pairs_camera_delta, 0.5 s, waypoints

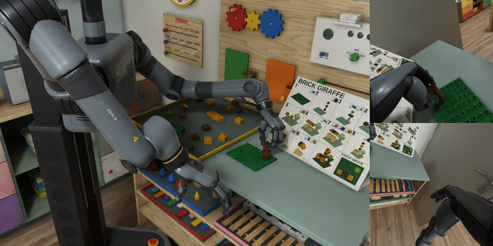R 43 195 862, 1 88 47, 99 4 -11, 96, tips 17 -13 122, 29 106 123, 6 107 125, -18 107 121. L 321 82 1325, -11 93 35, -62 -33 71, 22, tips 16 -26 123, 25 -65 125, 6 -64 124, -14 -43 56. Base. Camera 1464, -1 -89 -47

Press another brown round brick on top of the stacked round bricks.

R: position x=+0 y=+0 z=+0 thumb thumb_x=+0 thumb_y=+0 thumb_z=+0 | L: position x=-1 y=+15 z=+8 grip=-15 thumb thumb_x=+7 thumb_y=-40 thumb_z=-18 index index_x=-2 index_y=+24 index_z=-10 middle middle_x=+0 middle_y=+18 middle_z=-9 ring ring_x=+0 ring_y=+0 ring_z=+0 | base forward=+0 left=+0 turn_left=+0.0
